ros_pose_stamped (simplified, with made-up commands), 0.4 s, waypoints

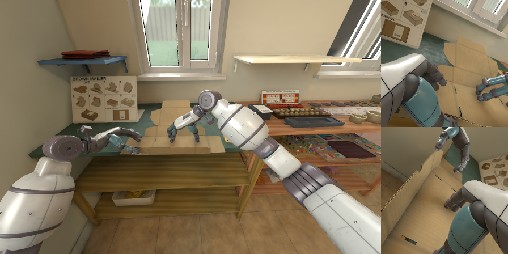R 817 -2 20, 14 0 -99, 10 100 1, 114, tips 22 -10 152, 30 123 155, 6 126 154. L 762 223 47, 14 -80 -58, -98 -17 0, 77, tips 21 -9 153, 30 -106 154, 6 -106 154. Base. Head -3 33. Camera 265 -5 444, 84 -4 -53, -5 -100 0
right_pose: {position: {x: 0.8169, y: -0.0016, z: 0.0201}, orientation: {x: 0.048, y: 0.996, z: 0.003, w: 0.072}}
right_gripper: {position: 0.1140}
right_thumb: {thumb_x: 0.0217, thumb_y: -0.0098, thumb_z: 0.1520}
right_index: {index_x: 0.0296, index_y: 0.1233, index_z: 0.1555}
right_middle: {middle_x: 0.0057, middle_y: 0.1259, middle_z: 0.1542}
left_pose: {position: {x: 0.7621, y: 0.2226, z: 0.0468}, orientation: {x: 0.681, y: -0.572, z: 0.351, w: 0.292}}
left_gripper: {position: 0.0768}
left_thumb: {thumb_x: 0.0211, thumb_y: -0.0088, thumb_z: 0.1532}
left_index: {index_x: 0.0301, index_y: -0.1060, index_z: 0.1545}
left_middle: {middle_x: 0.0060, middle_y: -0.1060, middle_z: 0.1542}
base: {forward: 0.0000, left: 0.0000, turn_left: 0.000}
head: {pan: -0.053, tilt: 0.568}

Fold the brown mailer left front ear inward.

right_pose: {position: {x: 0.8174, y: -0.0015, z: -0.0004}, orientation: {x: 0.044, y: 0.997, z: -0.015, w: 0.062}}
right_gripper: {position: 0.0991}
right_thumb: {thumb_x: 0.0248, thumb_y: -0.0049, thumb_z: 0.1529}
right_index: {index_x: 0.0306, index_y: 0.1250, index_z: 0.1549}
right_middle: {middle_x: 0.0066, middle_y: 0.1247, middle_z: 0.1555}
left_pose: {position: {x: 0.8002, y: 0.1991, z: 0.0552}, orientation: {x: 0.683, y: -0.571, z: 0.351, w: 0.290}}
left_gripper: {position: 0.0763}
left_thumb: {thumb_x: 0.0215, thumb_y: -0.0100, thumb_z: 0.1532}
left_index: {index_x: 0.0297, index_y: -0.1060, index_z: 0.1545}
left_middle: {middle_x: 0.0060, middle_y: -0.1062, middle_z: 0.1542}
base: {forward: 0.0006, left: 0.0002, turn_left: 0.000}
head: {pan: -0.052, tilt: 0.570}
